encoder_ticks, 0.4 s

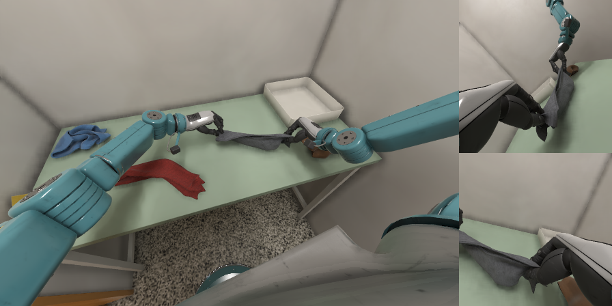R joints -27 110 -12 129 157 44 -19, 462 -374 869, 42 31 -85, 85 -45 26, 0, tips 16 36 125, 23 49 125, 5 49 126. L joints 74 -6 -73 32 137 -48 -90, 583 -159 870, 4 -58 -81, -5 81 -58, 0, tips 14 -39 125, 22 -53 126, 4 -52 125. Torso joints 258. Base. Head -22 52. Camera 158 -28 1305, 57 -23 -79, -38 -93 0
1744,3297,1909,3514,3829,2552,1833,0,16,36,125,23,49,125,5,49,126,2895,1981,1219,2412,3606,1505,1026,0,14,-39,125,22,-53,126,4,-52,125,258,0,0,2048,1797,2640

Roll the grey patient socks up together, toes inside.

1532,3228,2055,3543,3759,2696,1762,0,18,65,113,18,31,117,5,42,121,2874,2008,1202,2444,3580,1479,1027,0,18,-69,112,19,-32,116,5,-44,121,258,0,0,2048,1799,2640
